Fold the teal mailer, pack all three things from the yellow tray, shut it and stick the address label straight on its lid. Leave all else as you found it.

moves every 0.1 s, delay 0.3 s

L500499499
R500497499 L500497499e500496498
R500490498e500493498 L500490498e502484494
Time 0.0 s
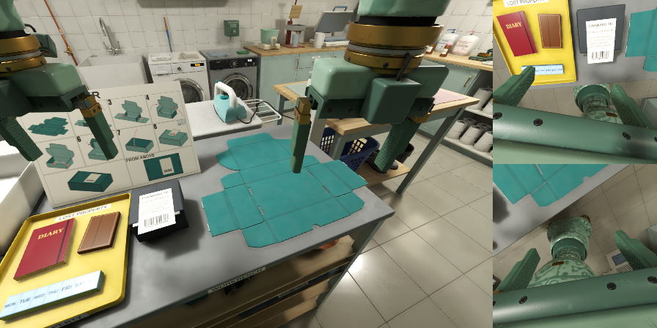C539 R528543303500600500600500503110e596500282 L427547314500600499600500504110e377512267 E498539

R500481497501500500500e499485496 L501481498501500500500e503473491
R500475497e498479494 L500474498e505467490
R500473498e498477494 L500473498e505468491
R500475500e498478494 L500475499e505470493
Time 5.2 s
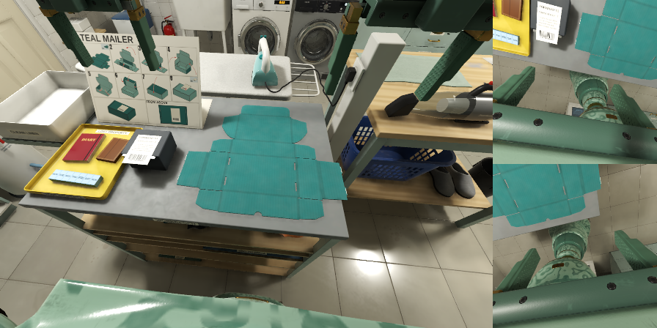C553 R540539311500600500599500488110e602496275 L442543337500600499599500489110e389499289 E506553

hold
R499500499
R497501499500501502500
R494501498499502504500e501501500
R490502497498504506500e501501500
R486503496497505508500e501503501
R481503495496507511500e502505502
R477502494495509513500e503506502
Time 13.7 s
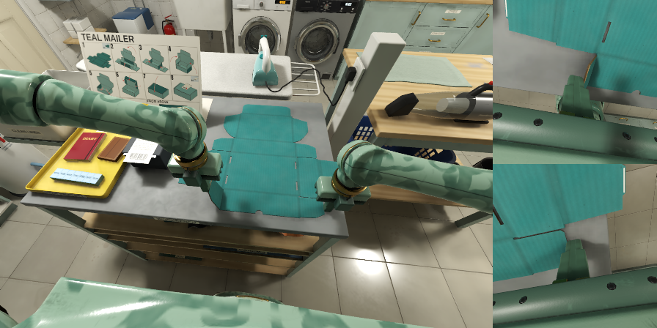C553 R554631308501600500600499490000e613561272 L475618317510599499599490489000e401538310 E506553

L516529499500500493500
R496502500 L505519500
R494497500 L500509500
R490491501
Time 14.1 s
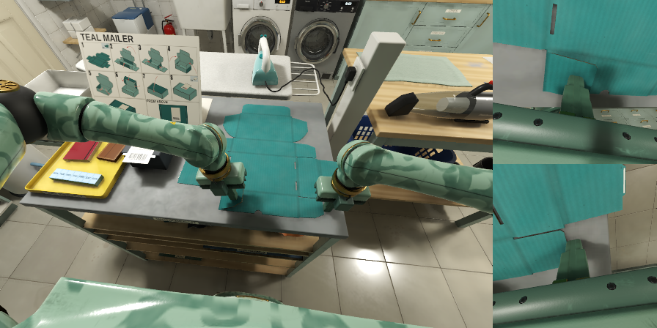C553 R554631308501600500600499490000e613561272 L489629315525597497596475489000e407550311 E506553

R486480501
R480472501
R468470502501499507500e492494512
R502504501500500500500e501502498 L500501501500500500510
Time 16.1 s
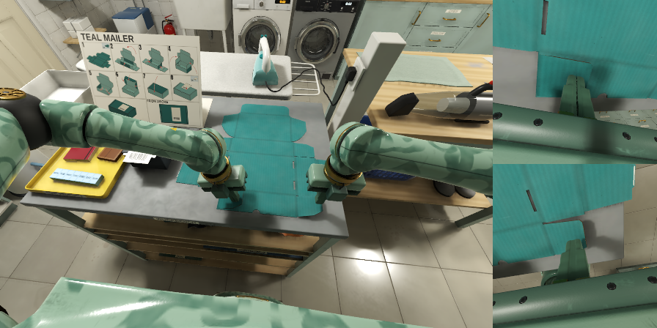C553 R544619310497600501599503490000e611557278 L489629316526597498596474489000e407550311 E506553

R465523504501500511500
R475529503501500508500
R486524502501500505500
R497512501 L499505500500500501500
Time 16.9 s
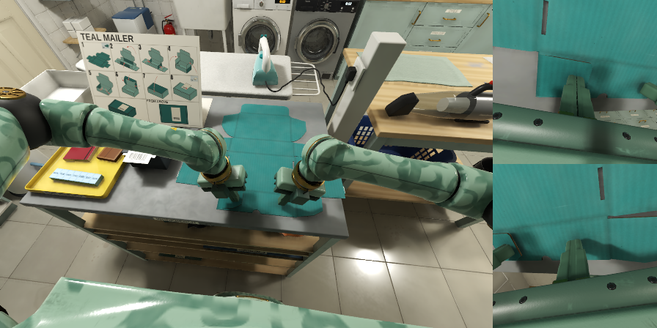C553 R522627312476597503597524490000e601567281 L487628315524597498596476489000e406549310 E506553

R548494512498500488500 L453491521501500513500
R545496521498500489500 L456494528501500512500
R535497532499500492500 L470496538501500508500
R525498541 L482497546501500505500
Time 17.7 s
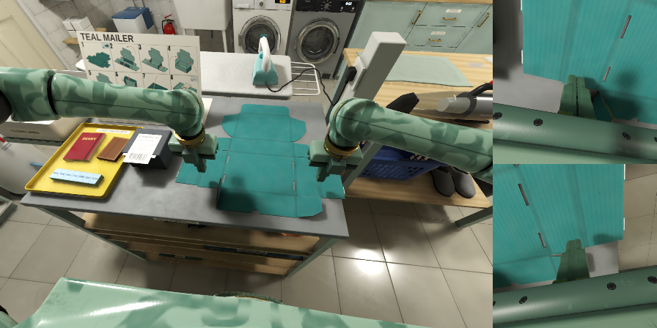C553 R551619330500600500599500490000e605555283 L463620340500600500599500488000e402539309 E506553

R515499548 L496499551
R514504545 L497503548
R510519534502500500500 L497517537
R506532521 L498531523
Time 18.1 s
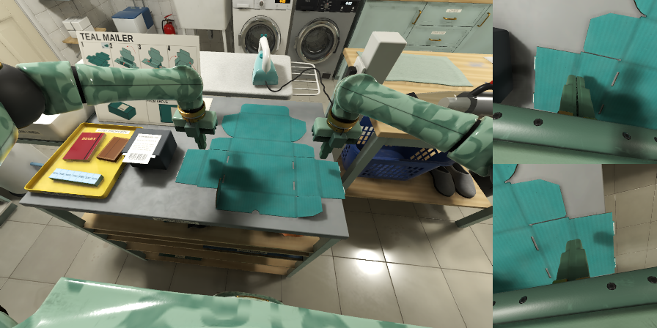C553 R557619348500600499599500490000e598556288 L461619358500600499599499488000e408541312 E506553

R503529509 L500528510
R501516503 L500516503
R500509500 L500509500
R500508499 L500508500
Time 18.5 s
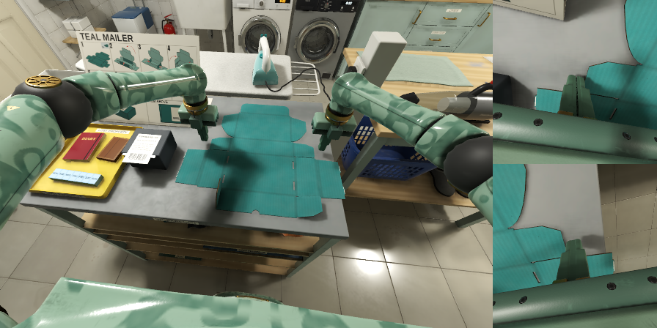C553 R561629360500600499599500490000e585560294 L459629372500600498599500488000e422550315 E506553

R499506499
L500502500
hold
hold
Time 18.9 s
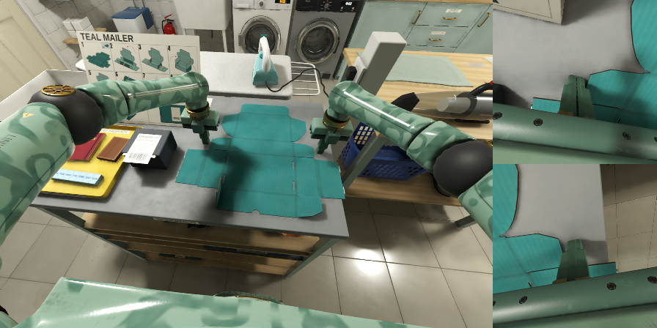C553 R561632361500600500599500490000e584561294 L459632372500600499599500488000e423552315 E506553

R497502500 L502503499
R495502499 L504503498
R493502499 L507503497
R492502499 L508504497
R491502499 L509504496
R493502499 L510503496
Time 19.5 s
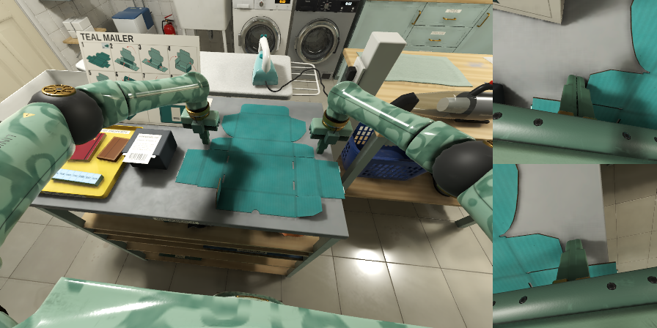C553 R560632361501600500599499490000e584562294 L460632372500600500599500488000e424552315 E506553

R494503499500499501500 L510498496
L510491496e501491501
L513480497
L520472497
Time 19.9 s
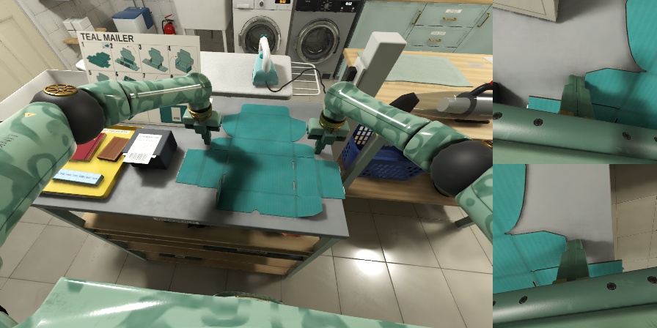C553 R558632360501600500599499490000e583562294 L462632372499600500599501488000e424552315 E506553

L532471495499501494500
L544475493498501489500
L556490491498501485500
L556507493498501484500
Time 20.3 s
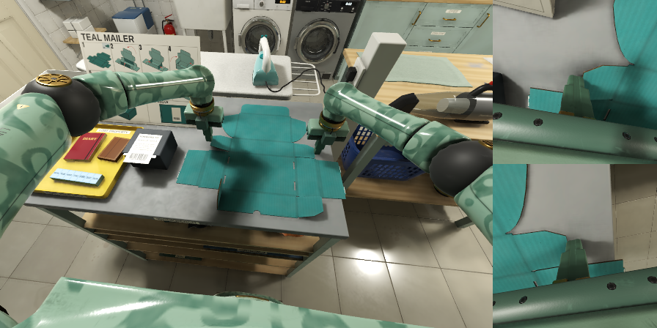C553 R559632361501600500600499490000e583562294 L464625371498600500599502489000e425547316 E506553

L545520495498500486500
L533530496499500489500
L519526498500500493500
L507516499
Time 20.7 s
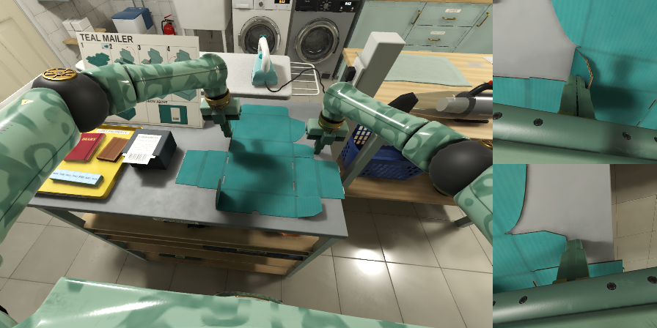C553 R558632360501600500600499491000e583562294 L486621368518598497598482488000e432550316 E506553

L501509500
R496502499 L499508500
R494497500 L499508500
R491491500
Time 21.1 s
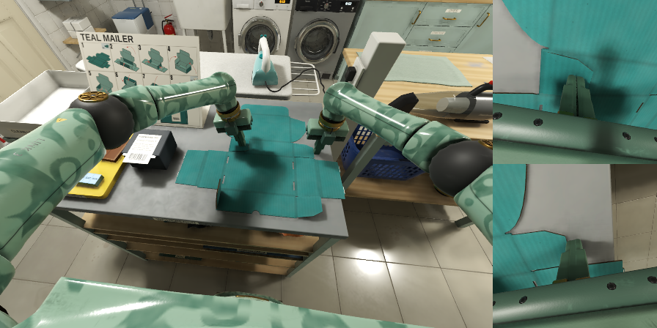C553 R558632360501600500600499491000e583562294 L493630367526597496596474488000e435556315 E506553

R487481501
R481474501500500502500
R470470503500500506500
R458472504500499510500
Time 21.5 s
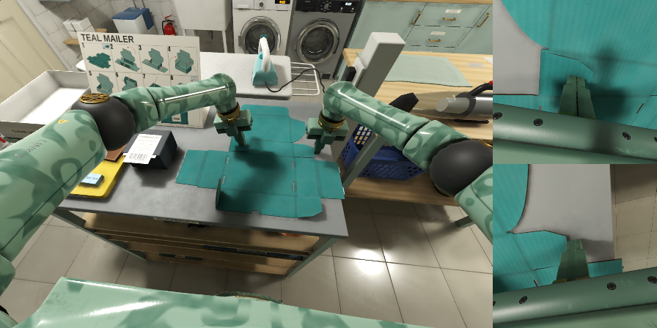C553 R557630360501600500600499490000e583560295 L492630368526597497596474488000e435556315 E506553

R446488505501499514500
R441507505501499516500
R451523505502500514500
R464531504502500512500
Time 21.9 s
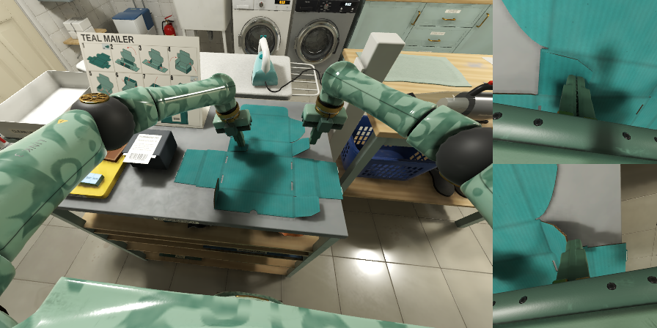C553 R546617362493600501599507490000e580557298 L492630368525597497596474488000e435556316 E506553

R480527502501500507500
R493513500 L501505499
R503491492500500497500 L498491497500500503500e495489503
R510476481499500493500e528486498 L496477491501500506500e488477505
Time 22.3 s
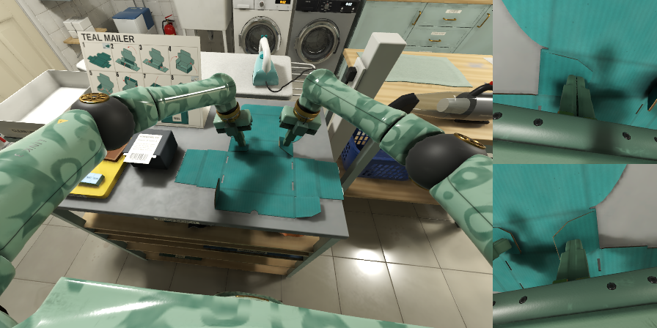C553 R528627363476597502596524491000e571564297 L492630368526597497596474488000e436556315 E506553

R514476464499500491500 L496475475501500507500
R517484450499500491500 L495485457500500507500
R525494447499500492500 L494495448500500506500
R533498451498500493500 L494499448500500505500
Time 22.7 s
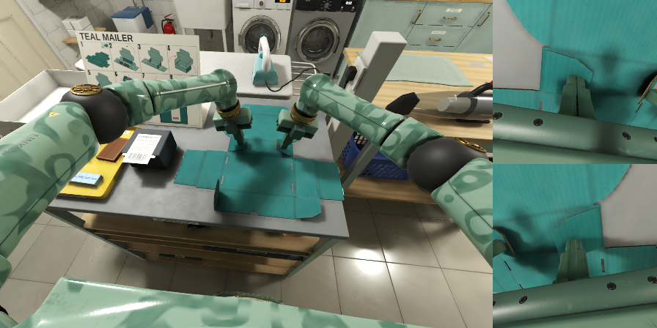C553 R529622357481598502598519491000e581560295 L491624365521598498597479488000e430548316 E506553

R538500454498500494500 L494501448
R539500455498500494500 L493502448499500502500
R538502453498500495500 L492502446499500503500
R534506453498500495500 L493503449
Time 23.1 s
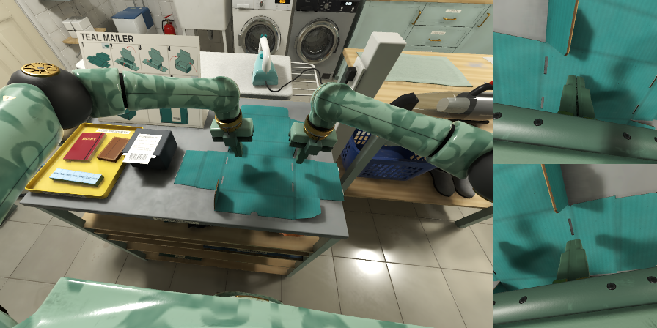C553 R540619337492600502599508490000e600558286 L490622345513599499598487488000e420543315 E506553

R523515451 L494513455499500502500
R508522454 L495521465499500502500
R499520470499500499500 L497520480
R495513490 L499513493
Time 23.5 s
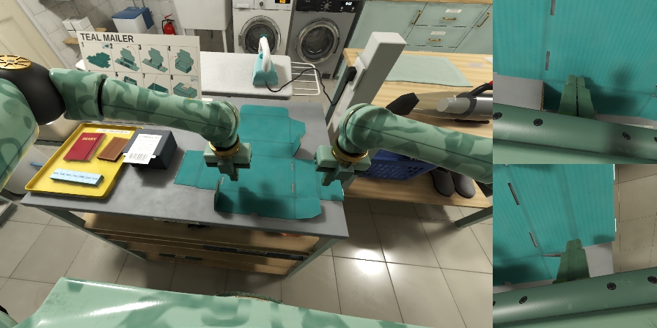C553 R554620320498600501600502490000e612556276 L487622326511599499599489488000e415541314 E506553

R494510499 L499510499
R494508500 L499509500
R497504500 L500506500
R499502500
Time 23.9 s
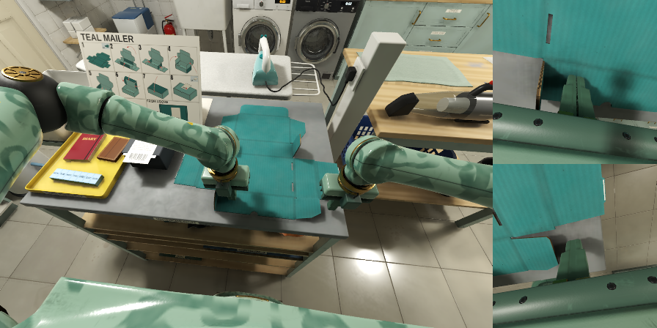C553 R555628308500600501600500490000e615560271 L486630316509600498599491488000e415545314 E506553

hold
hold
R493495500
R487490499
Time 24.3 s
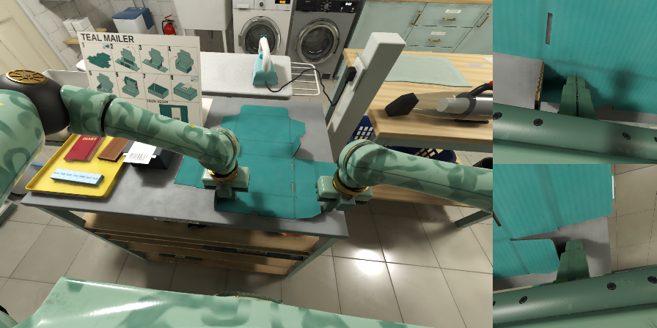C553 R553630308500600501600500490000e614561271 L486631317509600499599491488000e416546314 E506553

R483484500500501500500
R482479501
R472475502500500504500 L500506500
R460476503500499509500
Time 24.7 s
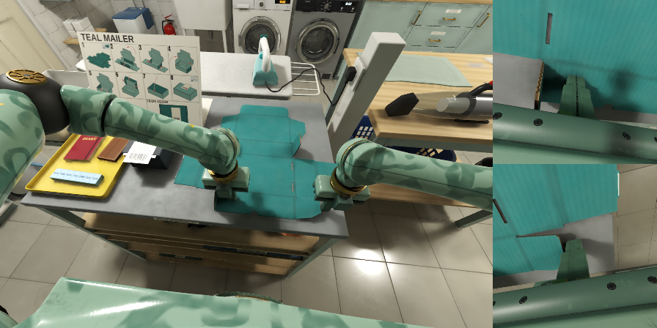C553 R550627308500600501600500490000e613560274 L486631317509600499599491488000e416546314 E506553

R450489504500499514500
R448504506501500515500
R455520505502500514500
R466531504502500511500 L499504499
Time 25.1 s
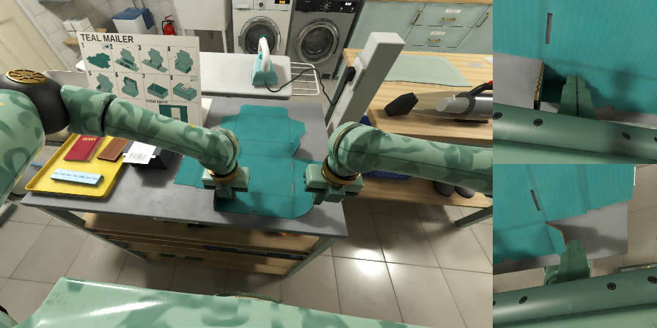C553 R538617309493600501599507490000e607558281 L486631317508600499599491488000e416546314 E506553

R481527503501500507500 L498495493501504500500
R494512502500500502515 L496484485502509500500
R501490505500500496500e494495507 L493481479503519500500
R503475512500500490540 L490485475504528500500
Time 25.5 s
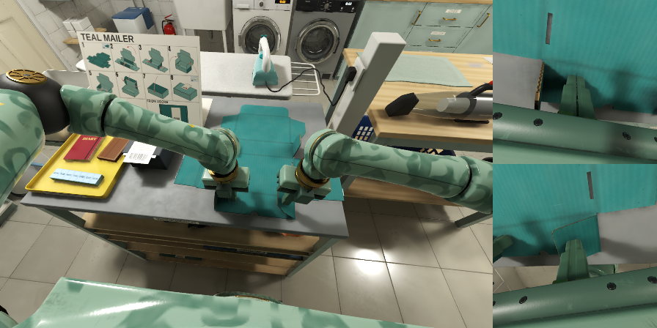C553 R521626310476597503596524490000e600568281 L486630316509600499599491488000e415545314 E506553

R500476525499500486539 L489489474505533501500e491491498
R495486535498500485538 L489490475505534501500e492491498
R491499539498500488500 L488492480505533501500
R489511540500500492517 L488494484505533501500
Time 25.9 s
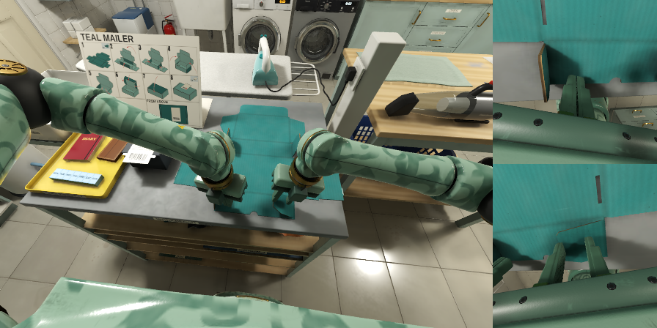C553 R521623313481598502598519490045e598565285 L483624309509600501593492463000e412542314 E506553

R487521537501500496500 L489497490506532501500
R488526531 L489498496507532501500
R492522519 L488499498507533501500
R497515507501500500500 L489500499506533501500
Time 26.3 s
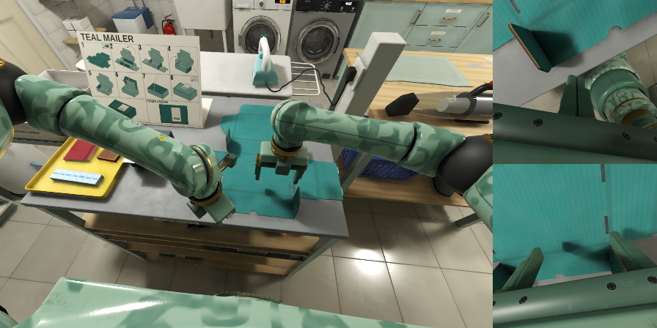C553 R518622329499600500599501490100e582560295 L479621300510599505563498423000e408539312 E506553

R499512501 L491502505507533502500
R501510500 L494504511507530502500
R501510500 L498504509504519502500
hold
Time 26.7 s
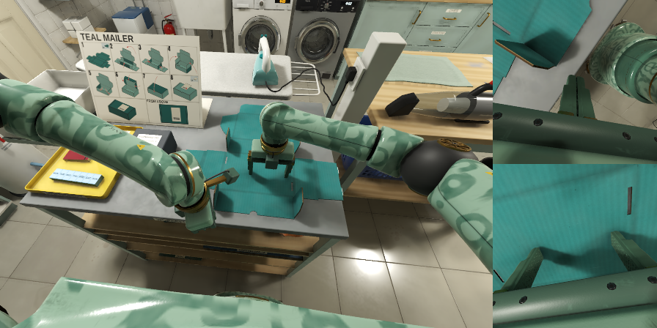C553 R514631337500600500599500490100e572564297 L473621299512599510514508401000e401539309 E506553

hold
hold
hold
L500500502
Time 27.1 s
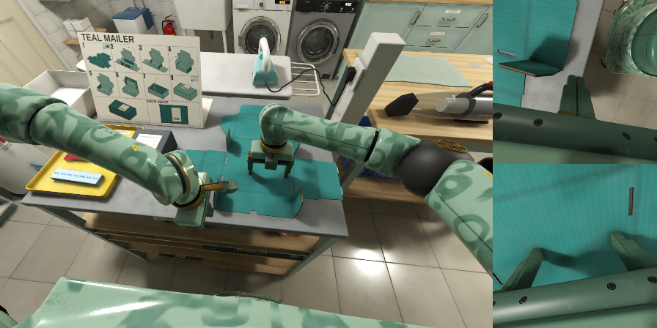C553 R514631338501600500599499490100e572564297 L472622302513598512491514401000e400539309 E506553

hold
L500500502
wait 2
L502500508
L504500515
L504496517499501500500
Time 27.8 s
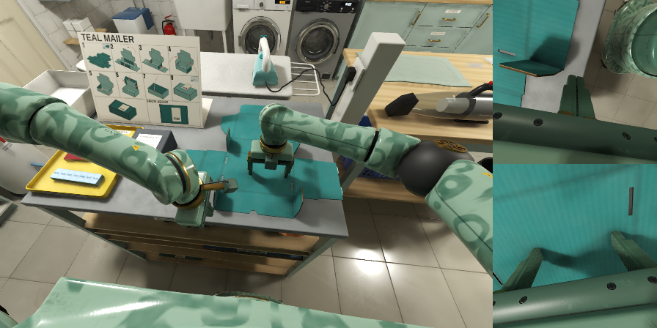C553 R514631338501600500599499490100e572564297 L472622302513598512491514401000e400539309 E506553

L503492515
L502488516498500500500
L502487520498500500500
L503488525497500500500
